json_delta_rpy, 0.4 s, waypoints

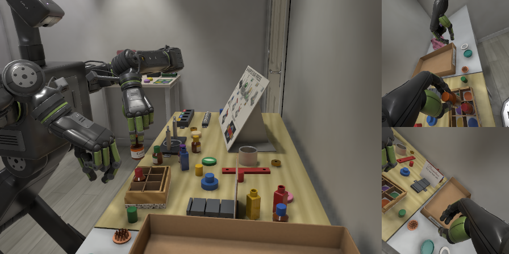R 380 -269 1023, -1 0 -100, 97 25 0, 12, tips 15 33 125, 23 60 125, 6 60 126, -10 40 66, -21 39 60. L 346 -33 1009, 1 2 -100, -59 80 1, 16, tips 15 -31 124, 24 -62 125, 6 -63 125, -10 -43 56, -22 -42 51. Base. Camera 711 -730 1306, -26 91 -33, 96 27 -3

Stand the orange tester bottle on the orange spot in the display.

{"right": {"position": {"x": -0.2, "y": 0.7, "z": 0.3}, "thumb": {"thumb_x": 0.1, "thumb_y": -0.5, "thumb_z": -0.1}, "index": {"index_x": 0.1, "index_y": 0.8, "index_z": 0.2}, "middle": {"middle_x": 0.0, "middle_y": 0.5, "middle_z": 0.4}, "ring": {"ring_x": 0.0, "ring_y": 0.1, "ring_z": -0.7}, "little": {"little_x": 0.0, "little_y": 0.4, "little_z": -0.7}}, "left": {"position": {"x": 4.8, "y": -36.5, "z": -54.6}, "rotation": {"roll": -0.3, "pitch": -0.2, "yaw": 0.1}, "grip": 0.02, "thumb": {"thumb_x": 1.7, "thumb_y": -11.8, "thumb_z": -3.3}, "index": {"index_x": -1.1, "index_y": 7.0, "index_z": -2.0}, "middle": {"middle_x": -0.1, "middle_y": 5.0, "middle_z": -2.0}, "ring": {"ring_x": -0.1, "ring_y": -0.3, "ring_z": -0.2}, "little": {"little_x": 0.4, "little_y": 0.0, "little_z": 0.0}}}
